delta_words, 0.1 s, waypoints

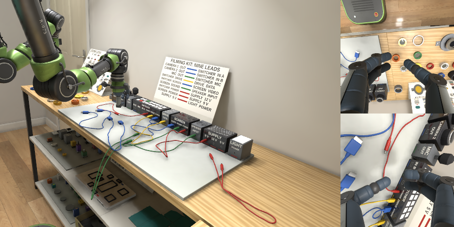R -201 350 1144, 13 81 58, 11 -59 80, 22, tips 0 -20 130, 12 19 131, -12 19 131. L -595 216 1287, 0 100 1, -56 0 83, 24, tips 0 21 146, 12 -19 147, -12 -20 147. Base. Camera 447, 2 33 95, 100 -7 0

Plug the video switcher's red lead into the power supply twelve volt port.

R left 14 down 11 away 14 cw 24 tipleft 13 close 1t500500500i500500500m500500500 L right 0 open 1t500500500i500500499m500500500 B500499500
